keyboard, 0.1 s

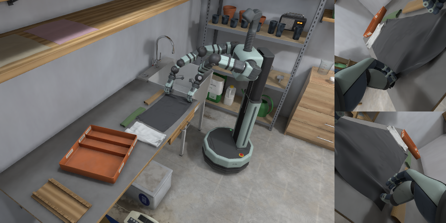R 54 1153 1727, 0 100 -1, -54 -1 -84, 23, tips 13 21 105, 18 57 105, 3 57 105, -11 58 102. L 227 1154 1617, 2 100 0, 62 -1 78, 0, tips 14 -39 101, 18 -49 106, 4 -46 104, -10 -42 102. Base. Camera 2039, 2 62 78, 100 -3 0

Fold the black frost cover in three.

R> f1 s1 z8 index 0 1 0 ring 0 1 0
